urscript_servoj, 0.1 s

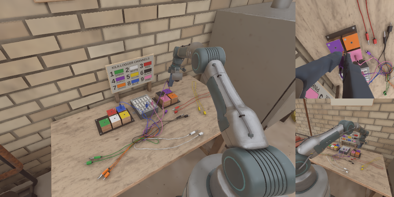R joints 26 64 49 12 69 -81, 713 -287 150, 6 18 -98, -77 63 7, 10. Torso joints 283. Base. Camera 45 324 760, 66 -40 -64, -54 -84 -3
servoj([0.4603, 1.1083, 0.8571, 0.2009, 1.2071, -1.4183])
rq_move(227)
set_torso([0.283])
set_base([0.000, 0.000, 0.0000])

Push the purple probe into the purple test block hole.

servoj([0.5177, 1.1482, 0.8155, 0.3758, 1.1984, -1.5229])
rq_move(255)
set_base([0.000, 0.000, -0.0001])
